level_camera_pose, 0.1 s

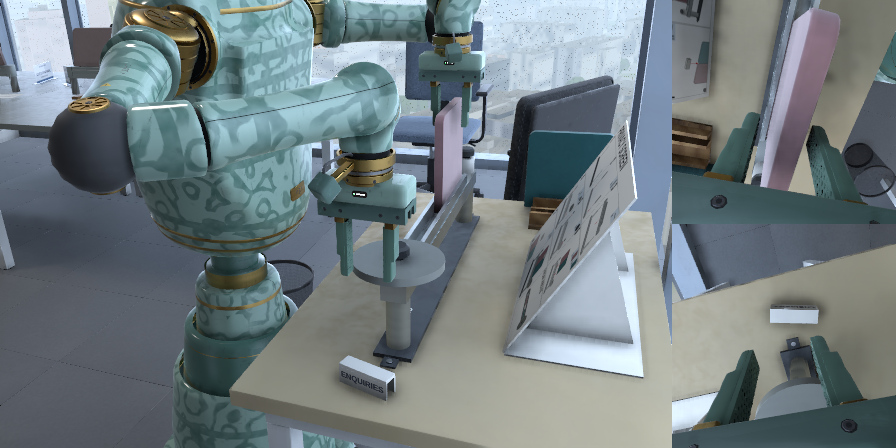R 24 360 723, -1 100 0, -92 -1 38, 46. L 199 283 1168, 0 100 1, -93 0 36, 42. Base. Camera 559, -2 38 92, 100 4 0
R506590431499600500408499538046 L550571542500600501407500536042 B500500500

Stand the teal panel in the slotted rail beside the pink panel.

L551563543499600499406500533042
